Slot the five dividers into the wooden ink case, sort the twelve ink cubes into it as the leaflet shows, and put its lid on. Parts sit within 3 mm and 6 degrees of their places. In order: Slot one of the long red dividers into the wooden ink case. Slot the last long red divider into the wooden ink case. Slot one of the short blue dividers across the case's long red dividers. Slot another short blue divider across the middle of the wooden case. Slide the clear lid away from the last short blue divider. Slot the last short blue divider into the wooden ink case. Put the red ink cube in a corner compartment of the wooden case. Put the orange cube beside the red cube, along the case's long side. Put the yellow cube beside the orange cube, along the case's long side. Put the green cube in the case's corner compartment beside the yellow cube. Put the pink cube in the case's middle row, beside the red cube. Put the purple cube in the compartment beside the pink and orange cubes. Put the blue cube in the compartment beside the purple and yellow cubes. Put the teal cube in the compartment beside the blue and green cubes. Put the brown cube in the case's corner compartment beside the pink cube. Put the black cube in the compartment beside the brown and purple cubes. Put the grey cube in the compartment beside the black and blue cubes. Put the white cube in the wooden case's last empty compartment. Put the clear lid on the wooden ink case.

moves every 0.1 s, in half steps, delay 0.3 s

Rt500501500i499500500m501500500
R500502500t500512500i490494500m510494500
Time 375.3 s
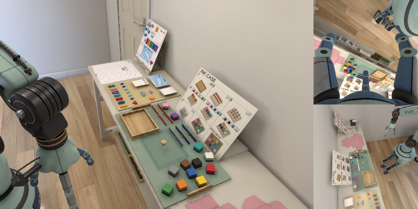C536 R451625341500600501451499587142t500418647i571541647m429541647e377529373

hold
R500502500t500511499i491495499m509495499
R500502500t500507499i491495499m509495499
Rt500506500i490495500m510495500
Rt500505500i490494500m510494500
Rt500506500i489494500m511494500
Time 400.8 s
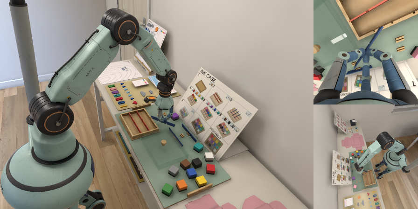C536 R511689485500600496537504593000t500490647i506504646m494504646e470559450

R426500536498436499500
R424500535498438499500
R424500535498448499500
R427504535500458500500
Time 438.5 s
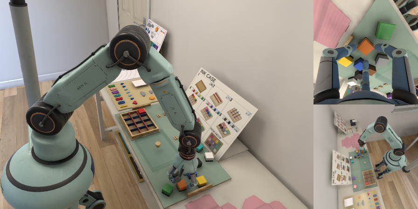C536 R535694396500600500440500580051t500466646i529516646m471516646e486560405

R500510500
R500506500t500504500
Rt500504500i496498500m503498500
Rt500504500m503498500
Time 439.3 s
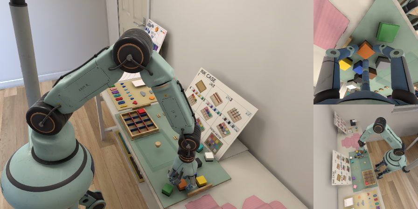C536 R535698396500600500440500580040t500472646i524514646m475514646e488562405

R492458522t500509497i489494495m511494496
R482440542
R469438572
R461450593502498501500m510494496
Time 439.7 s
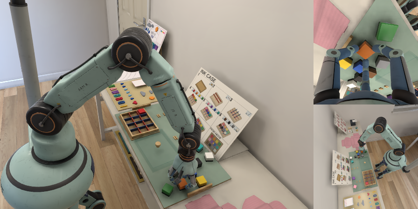C536 R535695397500600500440500580038t500473646i523513646m476514646e485558406

R455466607
R454482611502498501500
R453492615500496500500
R453498615
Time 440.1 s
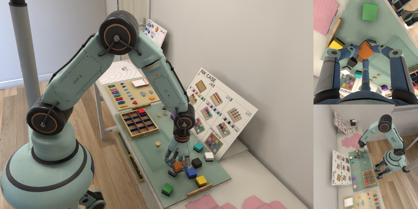C536 R528683413500600500440500580037t500473646i522513646m476513646e474549415

R453500615502498501500
R452500612502498501500
R451500614502496501500
R451500617
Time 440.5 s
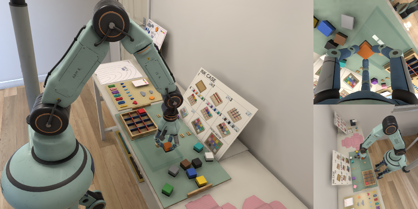C536 R517681438500600499438501578037t500473646i522513646m476513646e468547426

R453502615502498501500
R453502615502496501500
R454500614
R455502612
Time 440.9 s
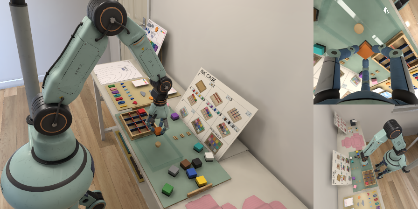C536 R508681460500600499436501577037t500473646i522513646m476513646e464547434

R455510612502498501500
R457520604i491496497
R468534576
R483540541
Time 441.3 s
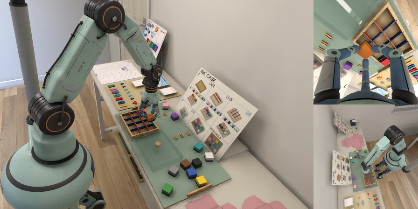C536 R498681484500600499435501576037t500473646i522513646m476513646e460549446

R494528516
hold
R500502500503498500500
hold
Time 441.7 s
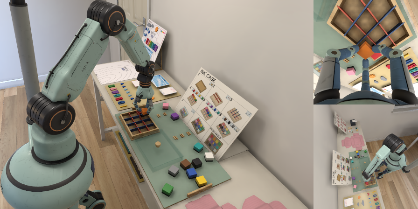C536 R491689501499600499434501576037t500473646i522513646m476513646e460557458

hold
R501512498502500504500
R503524497505498507500
R504530498
